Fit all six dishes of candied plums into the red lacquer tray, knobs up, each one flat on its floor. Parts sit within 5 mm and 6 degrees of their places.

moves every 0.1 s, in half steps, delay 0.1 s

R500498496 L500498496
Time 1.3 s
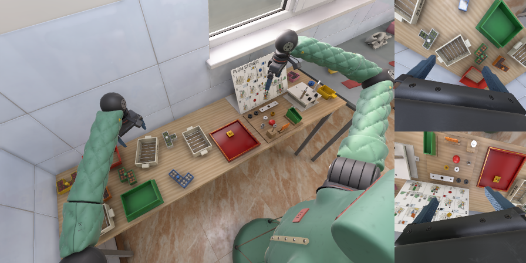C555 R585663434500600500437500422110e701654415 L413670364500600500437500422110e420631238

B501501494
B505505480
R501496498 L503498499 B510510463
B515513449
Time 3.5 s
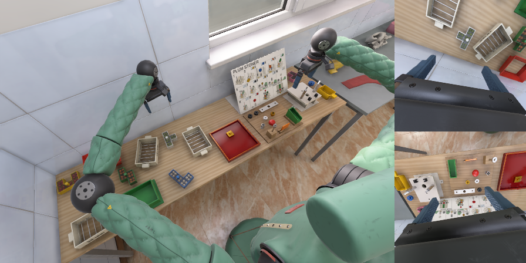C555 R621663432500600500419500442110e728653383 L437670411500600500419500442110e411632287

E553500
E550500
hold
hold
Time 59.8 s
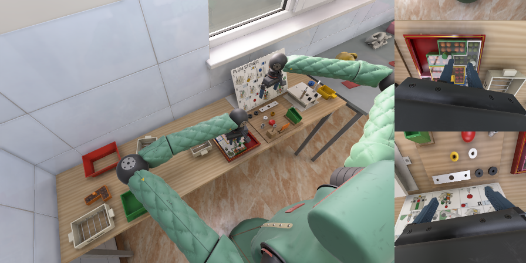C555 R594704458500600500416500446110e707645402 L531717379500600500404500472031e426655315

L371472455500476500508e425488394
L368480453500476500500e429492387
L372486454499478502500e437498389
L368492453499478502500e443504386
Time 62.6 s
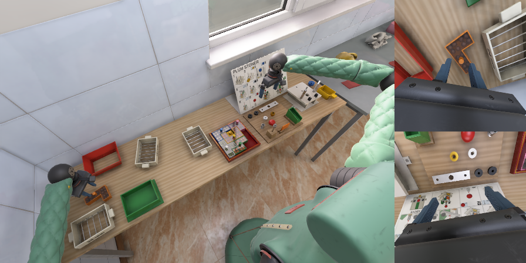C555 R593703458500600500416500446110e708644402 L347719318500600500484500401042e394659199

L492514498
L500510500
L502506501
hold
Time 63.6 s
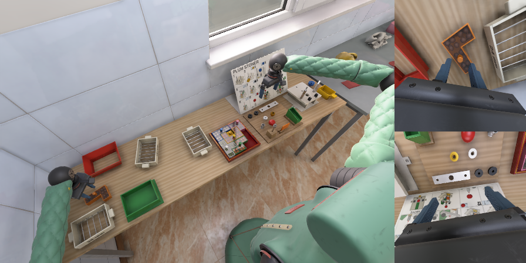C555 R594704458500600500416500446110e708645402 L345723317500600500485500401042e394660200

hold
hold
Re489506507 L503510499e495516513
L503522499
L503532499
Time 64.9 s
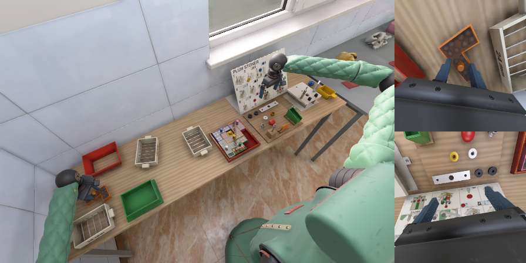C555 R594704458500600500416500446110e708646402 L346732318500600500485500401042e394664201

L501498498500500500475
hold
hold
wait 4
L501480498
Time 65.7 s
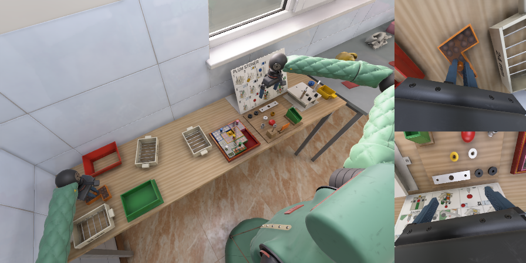C555 R594704458500600500416500446110e708646402 L346732318500600500485500401015e394664201

L503460499
L503436499
L504426500
L517426503500502500500
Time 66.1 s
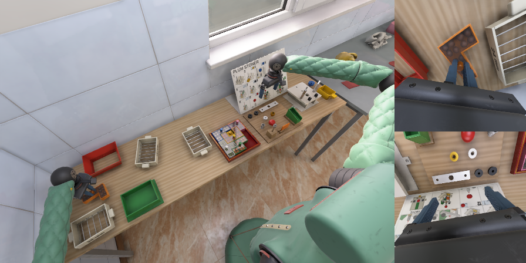C555 R593704458500600500416500446110e708646402 L346723317500600500485500401015e394663200

Re489494507 L535430511500508500500e497480512
L560444521500514500500e497482517
L584454530500520500500e497490517
L609466540501524498500e497490521
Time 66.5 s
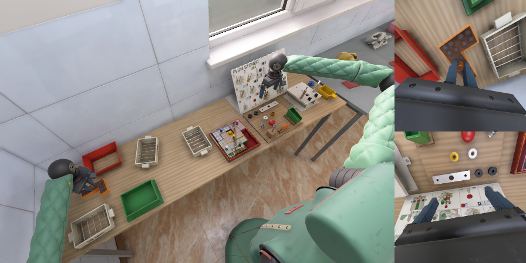C555 R594704458500600500416500446110e708645402 L355711321500600500478500403015e394659200

L622474545501528498500
L631478548500530500500
L630482547500530500500
L632490547501530498500
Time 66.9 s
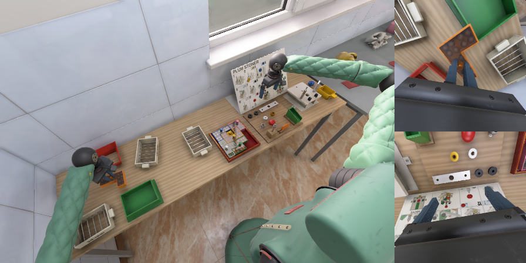C555 R594704458500600500416500446110e708646402 L380706331499600500459500409015e393657203

L631492546499530497500e493496560
L628494546499530497500e494490570
L630494547500530500500e495490573
L630496547500530500500e495496576
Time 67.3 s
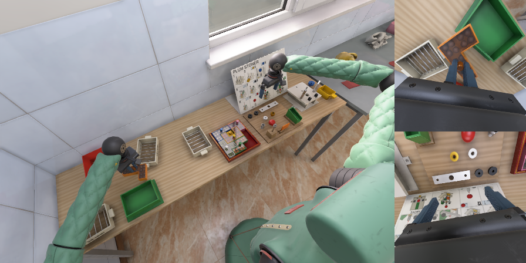C555 R594704458500600500416500446110e708645402 L407705341500600500440500420015e392655213

L632494547501530498500e498496587
L628496546501530498500e501498593
L628496546501530498500e504498597
L628498546500530500500e510498610
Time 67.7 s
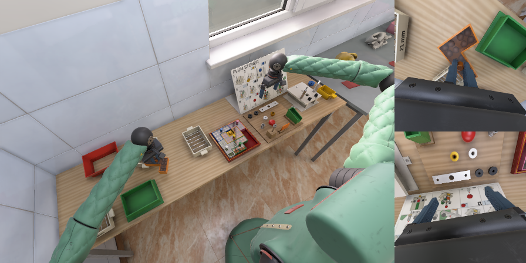C555 R594704458500600500416500446110e708645402 L434705351500600500424500435015e392654229

L631496546500530500500e514494612
L631498546500530500500e517500614
L626496545501530498500e525496616
L629498545501530498500
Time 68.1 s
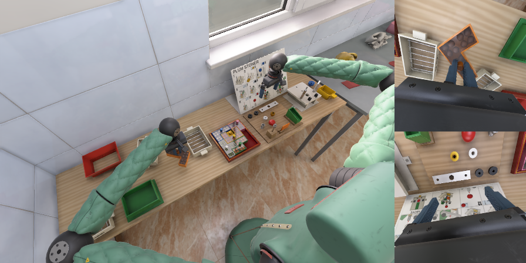C555 R594704458500600500416500446110e708645402 L462704361499600500412499453015e394652251

L629498545500530500500
L626496545500530500500
L628498546501530498500e554500626
L631498546501530498500e561500626
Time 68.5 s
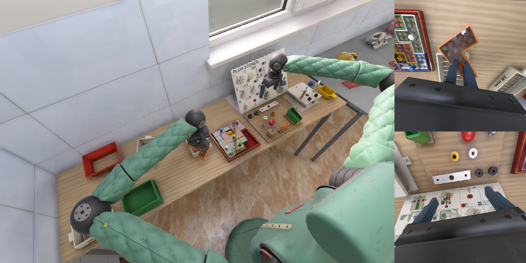C555 R594704458500600500416500446110e708645402 L489705371499600500403499474015e402651276

L631500546501530498500e566500621
L631504546501530498500
L626504545500530500500
L629508545500530500500
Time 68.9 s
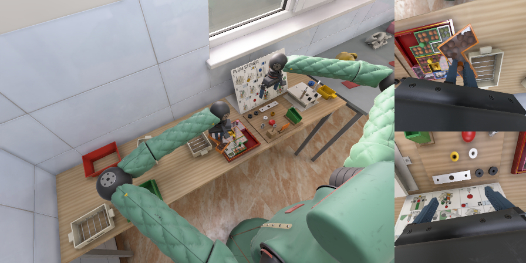C555 R594704458500600500416500446110e708645402 L516706382500600500400500495015e415650300

L629512545501530498500
L629518545501530498500e596516602
L618524543503528499500e596514590
L605530538502524501500
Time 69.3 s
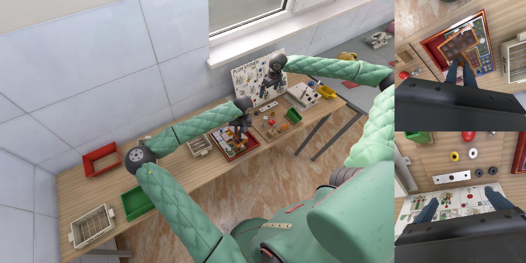C555 R594704458500600500416500446110e707645402 L543709392500600499401500517015e433652322

L582532529500520500500
L556530519501514498500
L532530509
L511524502503502499500
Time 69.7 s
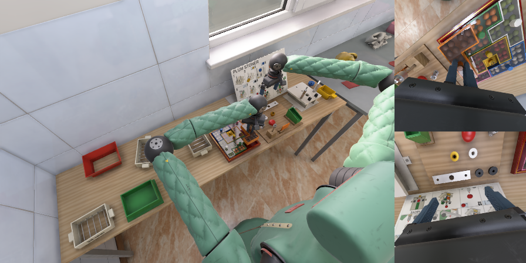C555 R594704458500600500416500446110e707646402 L559717398500600500404500530015e448656335

L502516497
L499510497
L499504497
L499500497
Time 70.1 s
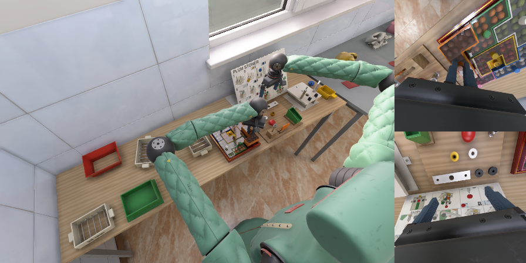C555 R594704458500600500416500446110e707646402 L560721398500600501405500530015e450658336

L499498497
L499498497
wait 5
L498498496
hold
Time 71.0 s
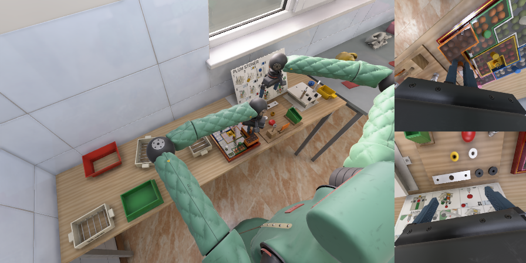C555 R594704458500600500416500446110e707646402 L560721398500600501405500530015e450659336

hold
hold
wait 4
L499500495
L499504495
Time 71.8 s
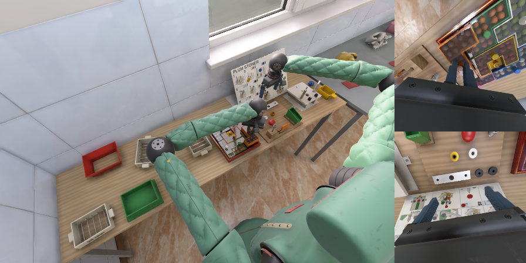C555 R594704458500600500416500446110e707646402 L559721398500600501405500530015e449659336

L498506496
L499506497
L499506497
L499506497
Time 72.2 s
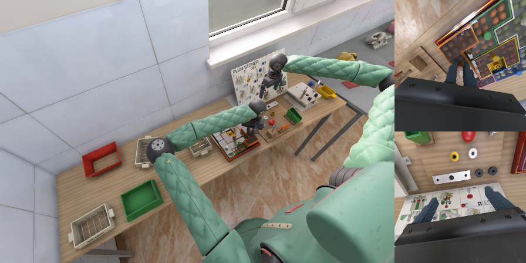C555 R594704458500600500416500446110e707646402 L559723398500600501405500530015e449660336

L499506497
L499506497
L501506498
L501506498
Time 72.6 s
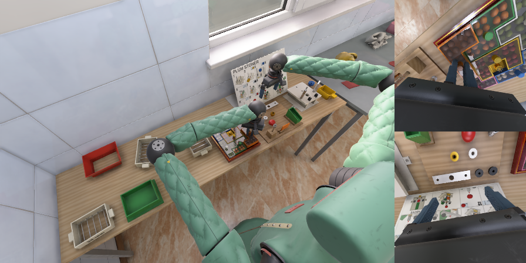C555 R594704458500600500416500446110e707646402 L559725397500600501405500530015e449661336

L499508497
L499508497
L499506497
L499506497
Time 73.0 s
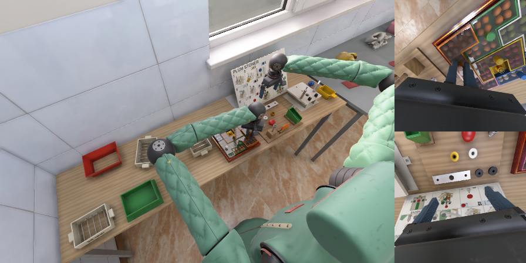C555 R594704458500600500416500446110e707646402 L559728398500600501405500530015e449662336

L499506497
L499506497
L500506496
hold
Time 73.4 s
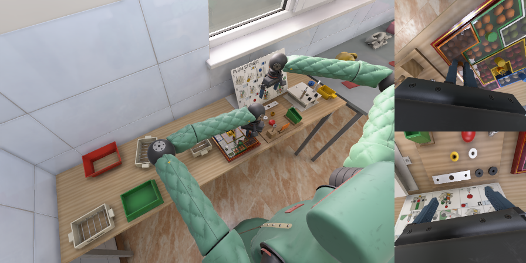C555 R594704458500600500416500446110e707646402 L559730398500600501405500530015e449663336

L501498498
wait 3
L499498497500500500516
hold
hold
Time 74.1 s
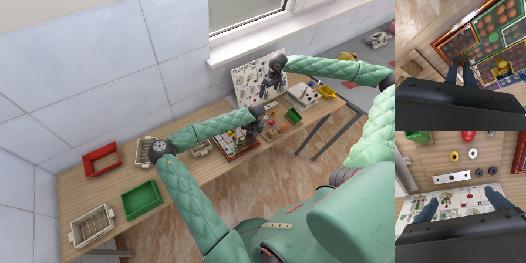C555 R594704458500600500416500446110e707646402 L559730398500600501405500530015e449664336

hold
hold
hold
L500486496
L500470496
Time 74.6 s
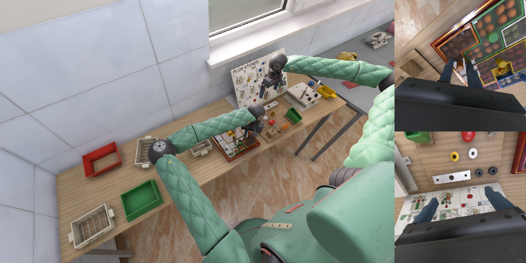C555 R594704458500600500416500446110e707646402 L559730398500600500405500530031e449664336

L495454485
L490446466
L483442446500500500520
L480440426
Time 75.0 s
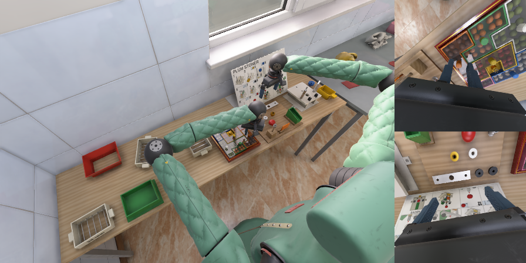C555 R594704458500600500416500446110e707646402 L558721393500600501405500530031e447659335

L478446427498500499540
L483450442
L490456466499500502537
L496460484499500502500
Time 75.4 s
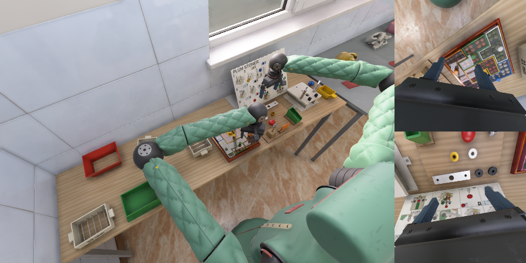C555 R594704458500600500416500446110e707646402 L554710380500600500405500530081e440653328

L500464496500500500520
L499470497
L499480497
hold
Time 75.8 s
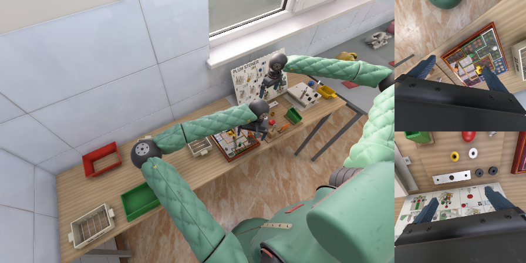C555 R594704458500600500416500446110e707646402 L554704380500600500405500530110e439649327

hold
hold
hold
hold
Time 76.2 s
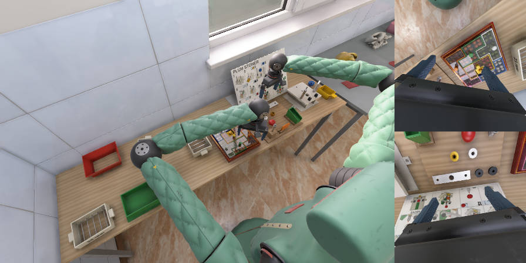C555 R594704458500600500416500446110e707646402 L554704380500600500405500530110e439649327

hold
hold
hold
hold
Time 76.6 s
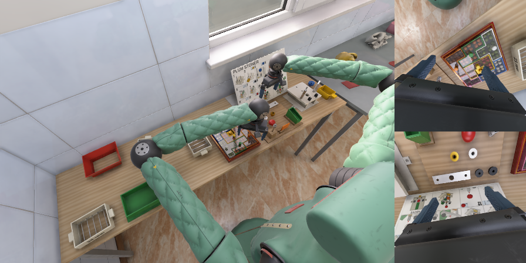C555 R594704458500600500416500446110e707646402 L554704380500600500405500530110e439649327

done
